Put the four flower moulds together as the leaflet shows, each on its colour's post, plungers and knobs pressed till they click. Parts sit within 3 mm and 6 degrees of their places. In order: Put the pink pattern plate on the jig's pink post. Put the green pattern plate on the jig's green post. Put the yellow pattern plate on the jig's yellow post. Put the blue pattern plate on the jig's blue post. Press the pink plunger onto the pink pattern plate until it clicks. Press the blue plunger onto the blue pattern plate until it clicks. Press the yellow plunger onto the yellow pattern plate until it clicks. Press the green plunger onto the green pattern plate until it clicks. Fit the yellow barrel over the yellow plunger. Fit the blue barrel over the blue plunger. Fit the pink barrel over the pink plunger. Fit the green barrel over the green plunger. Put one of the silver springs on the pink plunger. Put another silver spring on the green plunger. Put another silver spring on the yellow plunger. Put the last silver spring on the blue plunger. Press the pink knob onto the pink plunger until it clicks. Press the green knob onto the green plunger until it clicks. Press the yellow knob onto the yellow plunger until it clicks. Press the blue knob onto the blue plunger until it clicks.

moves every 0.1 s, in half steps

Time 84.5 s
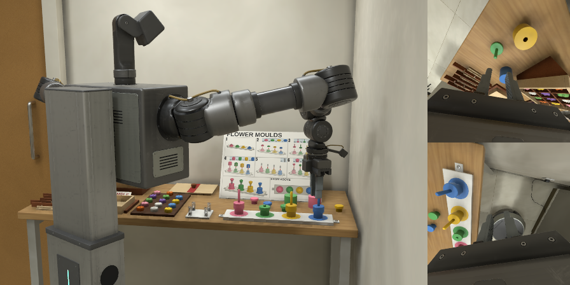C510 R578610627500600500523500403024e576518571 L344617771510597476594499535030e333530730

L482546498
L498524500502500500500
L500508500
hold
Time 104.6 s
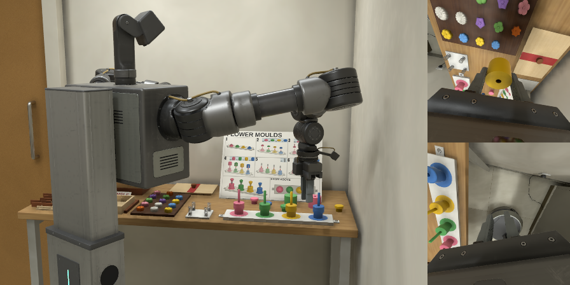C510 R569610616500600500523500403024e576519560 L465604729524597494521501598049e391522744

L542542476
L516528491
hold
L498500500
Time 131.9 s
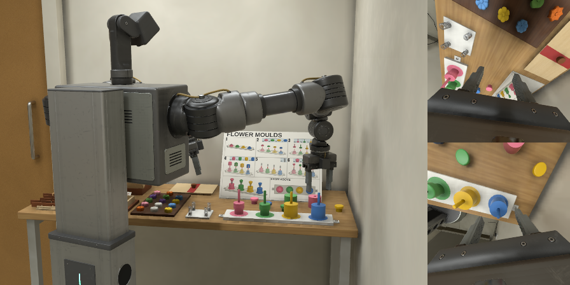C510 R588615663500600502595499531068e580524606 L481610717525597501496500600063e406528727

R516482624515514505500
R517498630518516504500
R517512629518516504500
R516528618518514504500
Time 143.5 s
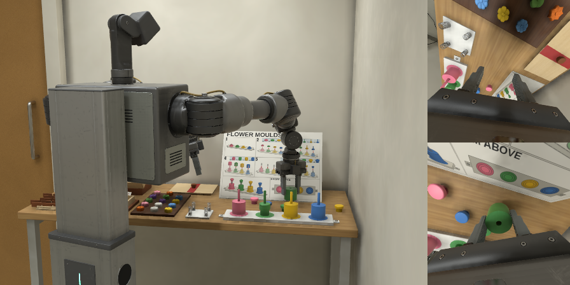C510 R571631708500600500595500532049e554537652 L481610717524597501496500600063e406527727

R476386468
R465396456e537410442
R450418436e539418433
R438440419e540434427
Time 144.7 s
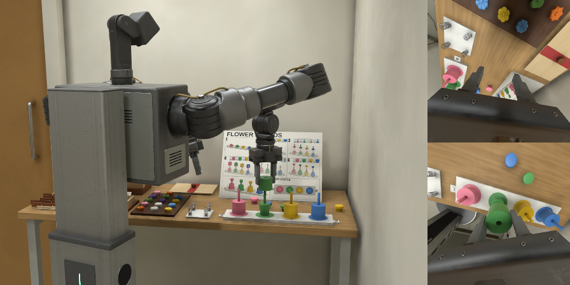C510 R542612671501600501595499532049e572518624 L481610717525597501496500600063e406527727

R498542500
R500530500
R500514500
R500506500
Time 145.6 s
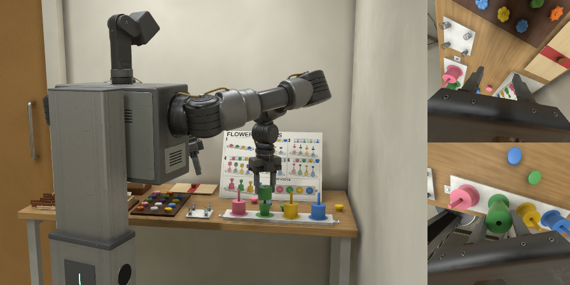C510 R541619670501600501595499532049e572522626 L481610717525597501496500600063e406527727

R498518498
R500514500
R500510500
R500510500
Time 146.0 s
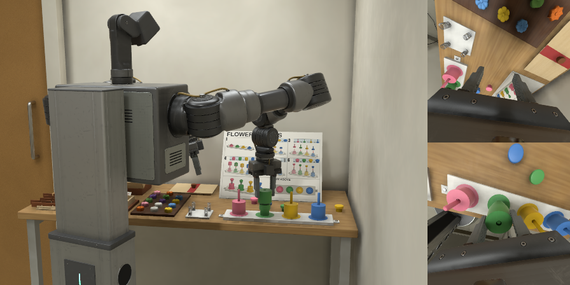C510 R541622670501600500595499532049e572524626 L481610717525597501496500600063e406527727

hold
hold
hold
R498524500
R498548500
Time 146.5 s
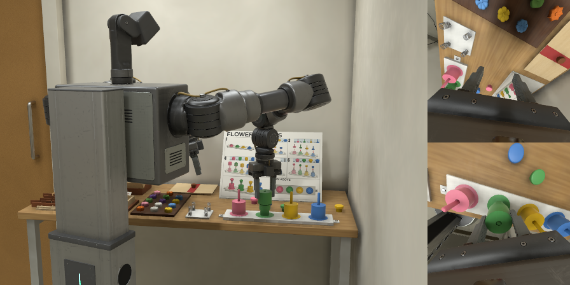C510 R541624670501600501595499532049e572526626 L481610717525597501496500600063e406527727

R500556500
R502542500
R500528500
R498516500
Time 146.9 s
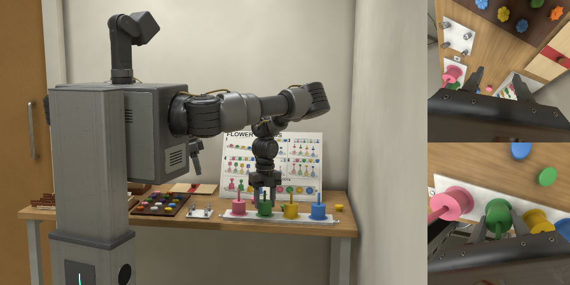C510 R542633670501600500595499532049e572532628 L481610717524597501496500600063e406527727

hold
hold
hold
R500502500500500502514
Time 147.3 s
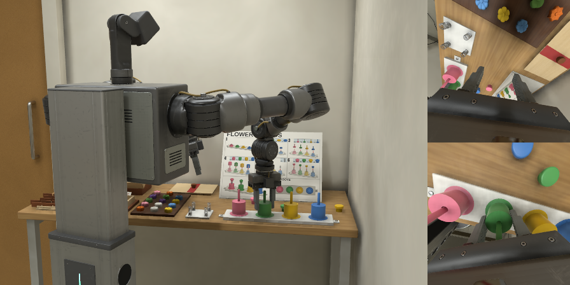C510 R541633670501600500595499532049e572533628 L481610717525597501496500600063e406527727

hold
hold
hold
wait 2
R500472500 L500470500
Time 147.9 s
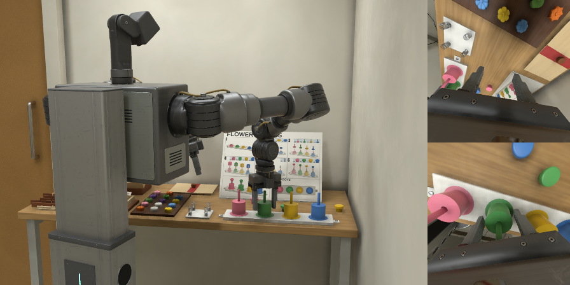C510 R541634670500600500595500532063e572533628 L481610717525597501496500600063e406527727

R498442500 L502436502
R498408500e499436485 L505400505
R493398496e497428483 L506390511
R471402500 L516394532
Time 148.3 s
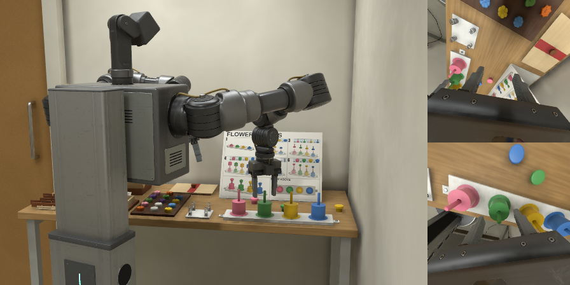C510 R541619670500600501595500532063e572523625 L482594718525597501496500600063e405517726

R440422505498500502468 L526414553e513436476
R410450509 L529450564e523458476
R395472512 L528480559e522480482
R387486511 L517498536
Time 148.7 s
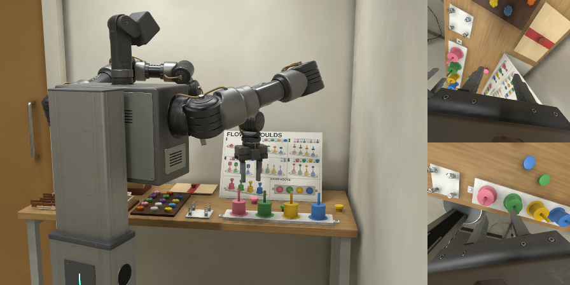C510 R526608671500600500595500532040e566515632 L487582728524597501496500600063e409509721

R383492510
R384498508
R383500510e424494580
R385508510e418498578
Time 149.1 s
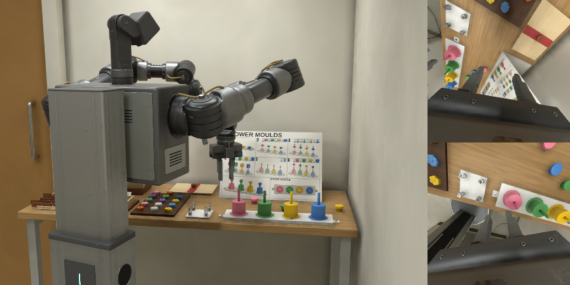C510 R503607673500600500595500532031e553513648 L488582730524597501496500600063e410509721

R389516511
R392530509
R398540509
R417556507
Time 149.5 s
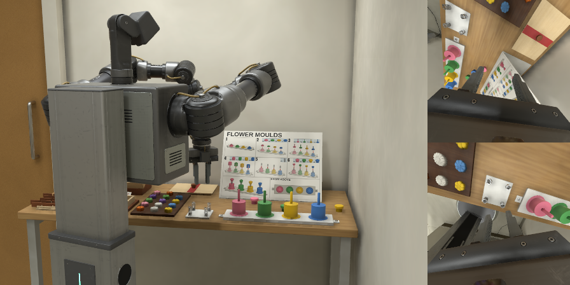C510 R482612675500600500595500532031e536517662 L487582730525597501496500600063e410509721

R438564505
R463566502
R481558502
R496544501
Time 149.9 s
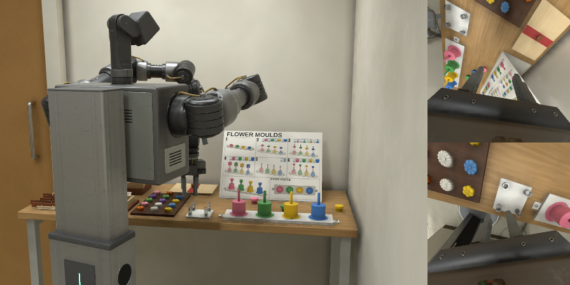C510 R473624676500600499595501532031e527528669 L487582730525597501496500600063e410509721

R500530500
R500514500
hold
hold
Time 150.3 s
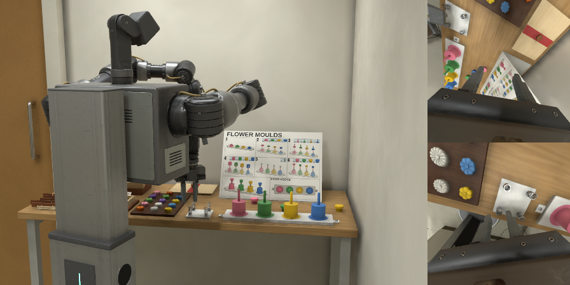C510 R473628676499600500595501532031e527531669 L487582730525597501496500600063e410509721

R500500498
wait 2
R500522498e493514503
R501544496e497530503
R501552496
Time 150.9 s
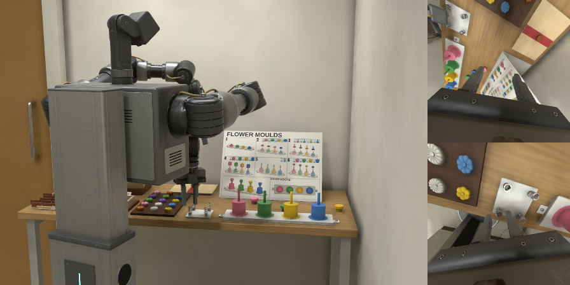C510 R473630676500600500595500532031e527534670 L487582730525597501496500600063e410509721

R502540498500500500479
R500524500
R500514500
hold
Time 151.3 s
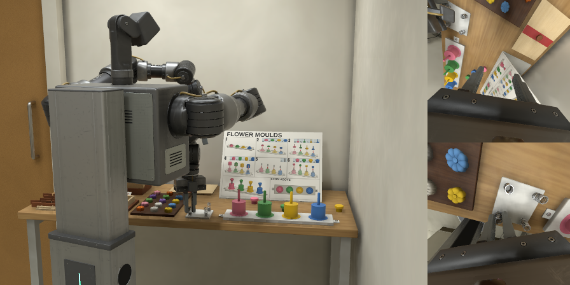C510 R473638675500600499595501532016e526538670 L488582730525597501496500600063e410509721

hold
hold
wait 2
R500472500
R502438500
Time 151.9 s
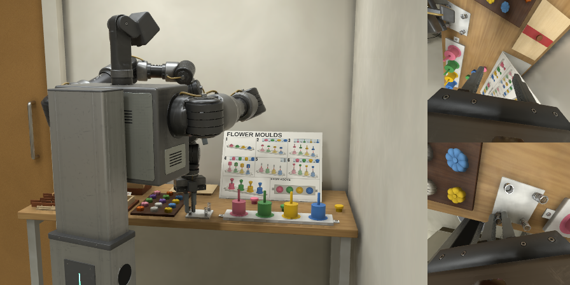C510 R473638675500600500595500532014e526537670 L487582730525597501496500600063e410509721

R508404500500500498500
R517392497
R539392498
R564406499e558416451
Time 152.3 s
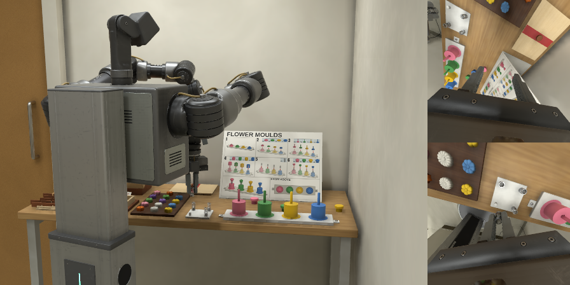C510 R476619675500600500595500532014e531521666 L487582730525597501496500600063e410509721

R591430497
R607456496
R615480496
R613494496
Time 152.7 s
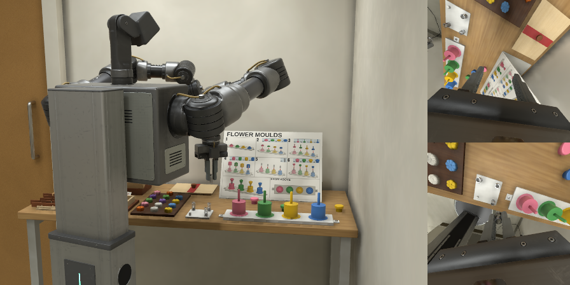C510 R496607675500600500595500532014e547513653 L488582730525597501496500600063e410509721

R603500498
R591502497
R572504499e543502454
R556508498e530502466
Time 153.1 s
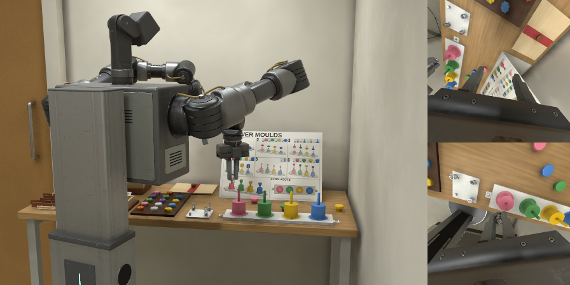C510 R513607674500600500595500532014e559514642 L488582730525597501496500600063e410509721

R533514499
R512518501
R500514500
hold
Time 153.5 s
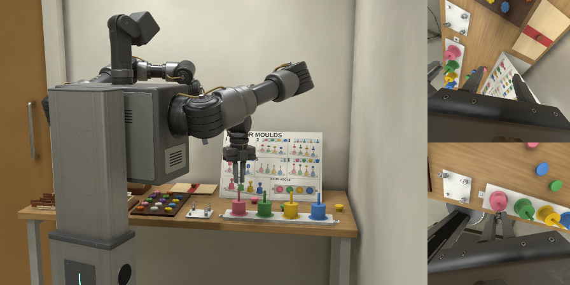C510 R518610674500600500595500532014e561516640 L488582730525597501496500600063e410509721

hold
hold
R500500500
hold
R500506502
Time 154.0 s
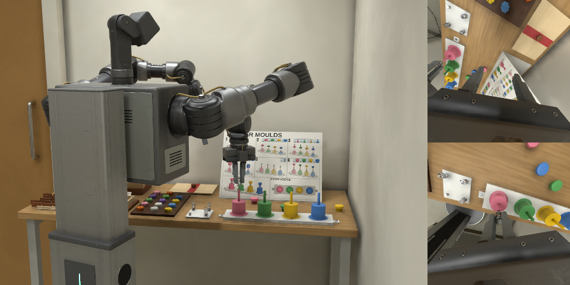C510 R518610674500600500595500532014e561516640 L488582730525597501496500600063e410509721

R500514502
R502518502
R502516502
R500512502
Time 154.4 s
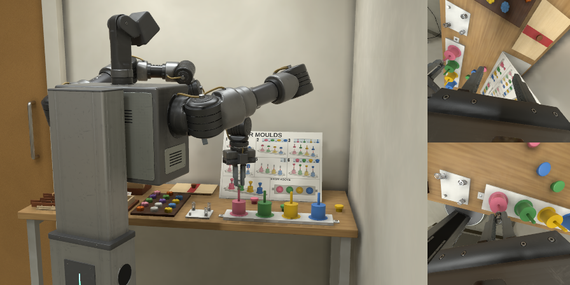C510 R519613675500600500595500532014e561518641 L488582730525597501496500600063e410509721

R498510500
R498508500
hold
hold
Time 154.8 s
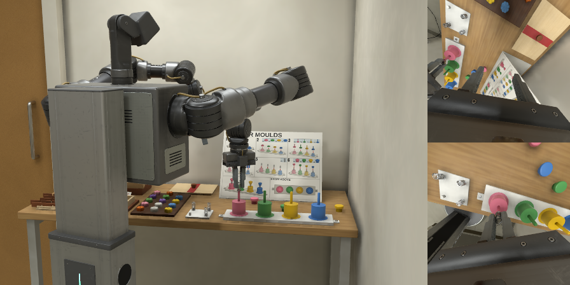C510 R518615675500600500595500532014e561519641 L487582730525597501496500600063e410509721

hold
R500522500
R500544500
R500550500
